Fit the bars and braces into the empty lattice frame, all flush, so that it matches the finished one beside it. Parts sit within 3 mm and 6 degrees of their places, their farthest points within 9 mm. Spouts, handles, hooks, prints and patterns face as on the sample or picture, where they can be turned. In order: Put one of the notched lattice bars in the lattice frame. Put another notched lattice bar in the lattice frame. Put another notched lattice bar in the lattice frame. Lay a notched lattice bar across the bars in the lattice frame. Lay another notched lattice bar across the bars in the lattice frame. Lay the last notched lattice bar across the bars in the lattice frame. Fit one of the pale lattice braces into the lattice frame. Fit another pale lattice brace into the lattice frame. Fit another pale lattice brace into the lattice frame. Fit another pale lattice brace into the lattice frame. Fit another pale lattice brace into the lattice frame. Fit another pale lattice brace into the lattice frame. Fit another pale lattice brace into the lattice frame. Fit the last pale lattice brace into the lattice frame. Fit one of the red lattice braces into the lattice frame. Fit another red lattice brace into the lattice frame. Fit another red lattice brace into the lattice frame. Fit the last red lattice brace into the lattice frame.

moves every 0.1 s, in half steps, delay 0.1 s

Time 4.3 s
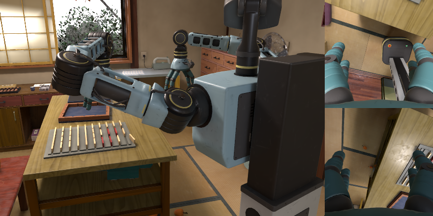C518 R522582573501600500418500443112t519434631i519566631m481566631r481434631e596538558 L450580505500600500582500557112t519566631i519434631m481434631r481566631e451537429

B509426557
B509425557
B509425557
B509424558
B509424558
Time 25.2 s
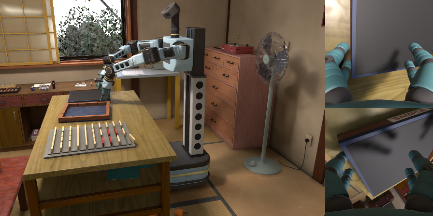C518 R386634778479586453511454412101t518441631i519559631m481559631r481441631e440567865 L398634730460586533471454584102t519559631i519441631m481440631r481559631e485562681

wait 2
R504498501t502527502 L504498501t500488500i500513500m500513503r500488500
R500496516 L507498487m500504501
R497492526t502525502 L509494473t500489500i500512500m500502501r500489500
R495484530494502499500t501519502 L510488468506498500500t500489500i500498500m500501500r500489500
R492464531498500493500t500510501 L509468463505498495500t500488500m500501500r500488500
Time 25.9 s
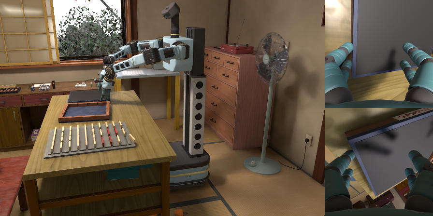C518 R386634782480585451510452413084t520459633i519559631m481559631r481441631e442568869 L398634727460585535471453583079t519546631i519451631m481440631r481547631e488562679

R490446531501500488500t500500501 L505446464505498489500t500489500i500495500r500489500
R487424528503500478500t499487499e494470492 L500424469505498479500t500488500r500489500e492472506
R488414524507500473500t499479498 L500414475507500473500t500488500r500488500e483468516
R500430525510500478500t499481497 L513428481502500476500t500488500r500488500
R519454530514502487500 L531454483494500482500t500494500r500488500
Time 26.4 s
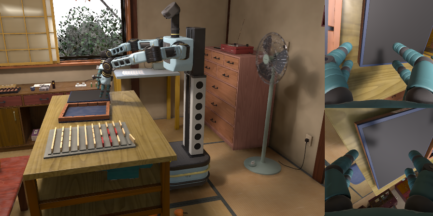C518 R383621787490588453504453412093t519449633i519559631m481559631r481441631e441562868 L399622720470588538465453581065t519527631i519447631m481441631r481531631e488557679

R541472543518502492500t499495498 L559472480486500484500t500495500r500494500
R555478559526502494500 L578478477480500482500t500499499i500501500m500502500r500498499
R568478575533500494500 L598478471474500481500t500490497i500516501m500517502r500488496
R574478583536500495500t500499500e523466541 L609478468471498478500t500499500i500505500m500505500r500497500
R579478588539500493500e528466544 L617478464467498477500i500511500m500511500
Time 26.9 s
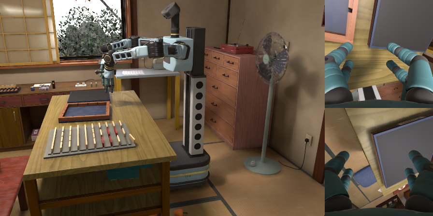C518 R393616798495595468501468405101t518441631i519559631m481559631r481441631e445557876 L413616715481594527459468586048t519517630i519453632m481449632r481518630e496550674

R581478589539502493500e527472540 L617476464467498475500i500510499m500509499
R575478585537502493500e526476536 L610478466469500478500i500511499m500510499
R568480575534502494500 L599480469472500479500i500511500m500510500r500501500
R553486559528500495500 L576486476478500482500i500512500m500512500
R539490543520500495500 L554490483485498488500i500512500m500512500
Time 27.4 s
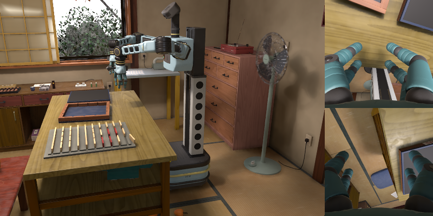C518 R408611816498600493499493400102t518441631i519559631m481559631r481441631e451552885 L435611708495600506456493589038t519520631i519467631m481461631r481520631e505545669

R523494524511500497500 L532494489490500491500i500511500m500512500
Li500505500m500512500
L506500500499500498500t500497499i500504499m500507499r500496499
L504500501t500486495i500520493m500519494r500480492
R502500500 Lt500501500i500502500m500504500r500501500
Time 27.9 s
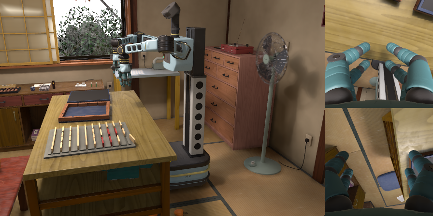C518 R412610820500600499499499400102t518441631i519559631m481559631r481441631e452551886 L440610706500600500455500589024t519518631i519479631m481477631r481518630e507544669

hold
hold
Lt500503501
B497503498
B493508495
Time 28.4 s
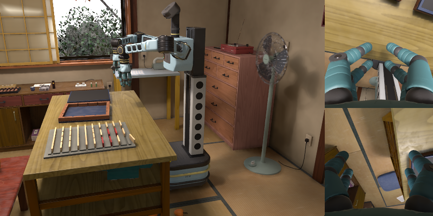C518 R412611820500600499499499400102t518441631i519559631m481559631r481441631e453551886 L441610706500600500455500589024t519520631i519480631m481481631r481520631e507544668

B488513491
B483518488
L505498497 B478524484
B474529481
B470534478
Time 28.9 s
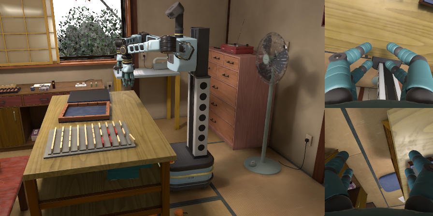C518 R424611819500600499495499400102t518441631i519559631m481559631r481441631e470551882 L448610704500600500459500591025t519521631i519480631m481480631r481520631e513544662

B466538476
B463542473
B460545471
B458548469
B456551467
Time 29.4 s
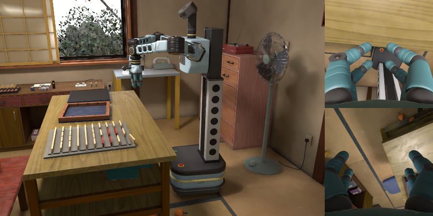C518 R451611813500600499485499401102t518441631i519559631m481559631r481441631e504551870 L463610696500600500468500595025t519521631i519480631m481480631r481520631e525544647

B454553466
B453554465
B452554465
B452554465
B453554465
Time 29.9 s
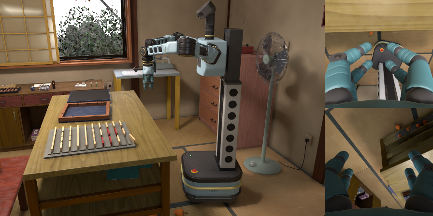C518 R485611801500600499472499404102t518441631i519559631m481559631r481441631e546551851 L482610683500600500481500598025t519521631i519480631m481480631r481520631e537544627

B454553465
B456551467
B457549469
B460546470
B462543472
